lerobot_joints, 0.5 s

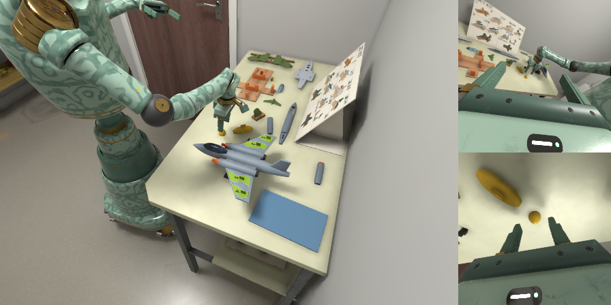R joints 46 24 -57 73 86 -105 -73, 473 -173 841, -9 7 -99, -59 -81 0, 54. L joints -30 37 28 136 -82 61 -57, 324 239 1128, 54 -84 -12, -77 -54 35, 110. Torso joints 418. Base. Camera 337 -935 1540, 13 65 -75, 98 -22 -2
{"right_j1.pos": 46.1, "right_j2.pos": 24.1, "right_j3.pos": -57.0, "right_j4.pos": 73.4, "right_j5.pos": 86.3, "right_j6.pos": -104.9, "right_j7.pos": -73.2, "right_grip.pos": 49, "left_j1.pos": -29.6, "left_j2.pos": 37.4, "left_j3.pos": 28.3, "left_j4.pos": 135.7, "left_j5.pos": -82.4, "left_j6.pos": 61.4, "left_j7.pos": -57.5, "left_grip.pos": 100, "t1.pos": 418.2, "forward.pos": 0.0, "left.pos": 0.0, "turn_left.pos": 0.0}

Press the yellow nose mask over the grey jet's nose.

{"right_j1.pos": 46.7, "right_j2.pos": 24.7, "right_j3.pos": -56.9, "right_j4.pos": 74.6, "right_j5.pos": 87.8, "right_j6.pos": -106.5, "right_j7.pos": -71.9, "right_grip.pos": 49, "left_j1.pos": -29.7, "left_j2.pos": 37.4, "left_j3.pos": 28.3, "left_j4.pos": 135.7, "left_j5.pos": -82.4, "left_j6.pos": 61.4, "left_j7.pos": -57.4, "left_grip.pos": 100, "t1.pos": 418.2, "forward.pos": 0.1, "left.pos": 0.0, "turn_left.pos": 0.0}
